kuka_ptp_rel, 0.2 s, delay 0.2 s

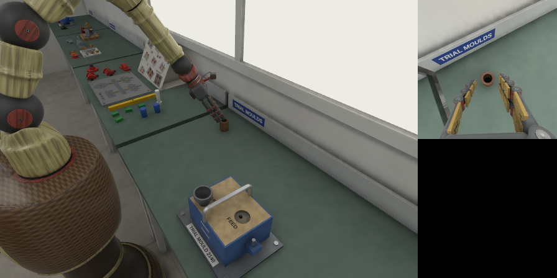R joints 11 27 24 96 -69 20 -78, 680 -218 942, 34 -39 -86, -76 -65 0, 57. Torso joints 270. Camera -99 -801 1524, 62 51 -60, 61 -79 -5

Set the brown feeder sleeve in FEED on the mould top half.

PTP_REL {A1 0.31, A2 0.85, A3 1.21, A4 -1.39, A5 -1.41, A6 -0.54, A7 1.93}
